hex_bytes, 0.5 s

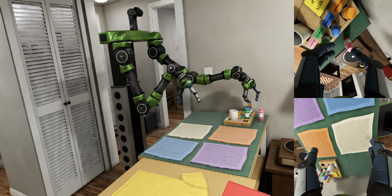R 231 374 1453, 9 99 -6, -75 11 65, 126, tips 0 -75 146, 12 74 147, -12 74 147. L 715 463 1604, 15 98 -10, 99 -14 10, 40, tips 0 29 146, 12 -28 147, -12 -28 147. Base. Camera 1437, -3 22 98, 99 12 0

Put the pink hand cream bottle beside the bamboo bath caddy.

8C187B83B720811845000800800800800800800800800800800800800800800800AE3800800800800800800800800800800800800
